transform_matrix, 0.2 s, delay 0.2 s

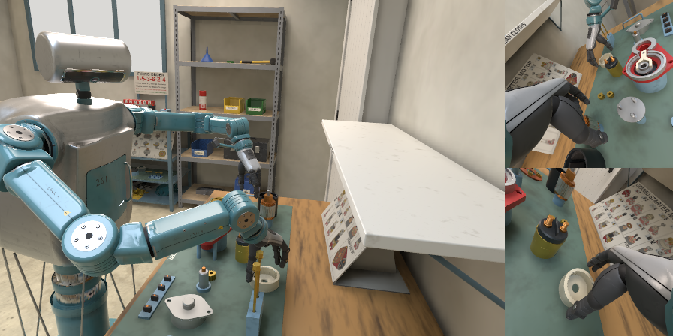R 638 -125 847, 0 0 -100, 65 76 0, 90, tips 15 -5 125, 24 99 125, 7 99 126. L 543 171 938, 0 0 -100, -70 72 0, 45, tips 15 -5 124, 15 -88 125, 6 -43 74. Base. Camera 689 -817 1327, -13 95 -30, 99 15 4
right matrix: -0.763 0.646 -0.002 0.638 0.646 0.763 0.002 -0.125 0.003 0.000 -1.000 0.847; gripper: 0.090; thumb: 0.015 -0.005 0.125; index: 0.024 0.099 0.125; middle: 0.007 0.099 0.126
left matrix: -0.715 -0.699 0.002 0.543 -0.699 0.715 0.001 0.171 -0.002 -0.001 -1.000 0.938; gripper: 0.045; thumb: 0.015 -0.005 0.124; index: 0.015 -0.088 0.125; middle: 0.006 -0.043 0.074
base: 0.000 0.000 0.000

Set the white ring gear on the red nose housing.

right matrix: -0.763 0.646 -0.001 0.638 0.646 0.763 0.001 -0.125 0.001 0.000 -1.000 0.829; thumb: 0.015 -0.006 0.125; middle: 0.006 0.100 0.126
left matrix: -0.715 -0.699 0.003 0.543 -0.699 0.715 0.000 0.171 -0.002 -0.001 -1.000 0.938; thumb: 0.015 -0.006 0.124; middle: 0.006 -0.044 0.074
